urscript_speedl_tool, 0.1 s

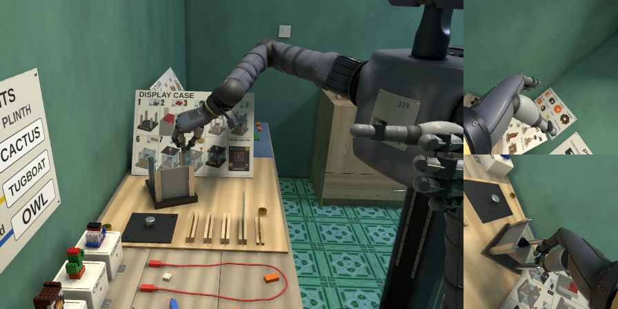R -127 438 1053, -20 91 35, -94 -7 -35, 0, tips 14 40 125, 24 53 126, 6 54 125, -10 43 56, -22 42 51. L 155 127 336, -98 -14 -12, -15 22 96, 96, tips 15 12 123, 21 -106 124, 4 -106 125, -13 -107 122, -28 -104 102. Base. Camera 608, 1 40 92, 100 -3 0

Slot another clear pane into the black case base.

speedl(in_tool([0.043, -0.007, 0.097, 0.00, 0.02, 0.05]), a=5) # right
rq_move(255) # right
set_thumb([0.000, 0.000, 0.000]) # right
set_index([0.000, 0.000, 0.000]) # right
set_middle([0.000, 0.000, 0.000]) # right
set_ring([0.000, 0.000, 0.000]) # right
set_little([0.000, 0.000, 0.000]) # right
speedl(in_tool([0.000, 0.000, 0.000, 0.00, 0.00, 0.00]), a=5) # left
rq_move(0) # left
set_thumb([0.000, 0.000, 0.000]) # left
set_index([0.000, 0.000, 0.000]) # left
set_middle([0.000, 0.000, 0.000]) # left
set_ring([0.000, 0.000, 0.000]) # left
set_little([0.000, 0.000, 0.000]) # left
set_base([0.000, 0.000, 0.00])
